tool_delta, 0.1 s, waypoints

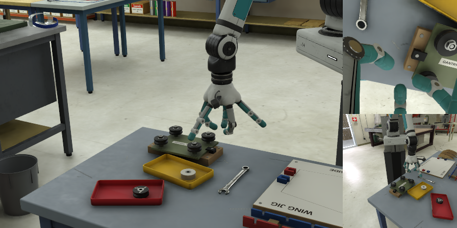R 127 591 1433, 1 100 -1, -34 1 94, 34, tips 0 -25 133, 113 -36 129, 15 20 132, -14 21 133, -113 -37 129. Base. Camera 690, -1 35 94, 100 4 0

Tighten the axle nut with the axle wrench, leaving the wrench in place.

R491483500500500480501t500500499i500500500m500501500r500500499l500500499 B500500500
